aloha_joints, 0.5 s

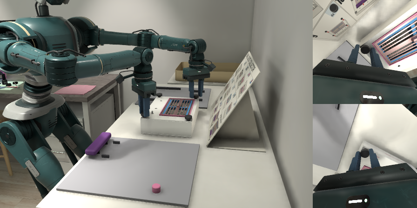R joints 83 25 -87 92 -96 90 -160, 478 -78 87, 0 0 -100, -72 69 0, 26. L joints 84 21 -84 51 -97 89 163, 617 193 86, 0 0 -100, -72 -69 0, 33. Torso joints 352. Base. Camera 850 -1033 462, -31 90 -32, 95 32 -2
[1.468, 0.370, -1.467, 0.888, -1.690, 1.558, 2.851, 0.30, 1.453, 0.444, -1.516, 1.599, -1.680, 1.577, -2.794, 0.23, 0.352, 0.000, 0.000, 0.000]

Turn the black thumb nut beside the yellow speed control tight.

[1.477, 0.375, -1.489, 0.899, -1.674, 1.548, 1.830, 0.18, 1.426, 0.442, -1.479, 1.597, -1.702, 1.604, -1.772, 0.17, 0.352, 0.000, 0.000, 0.000]
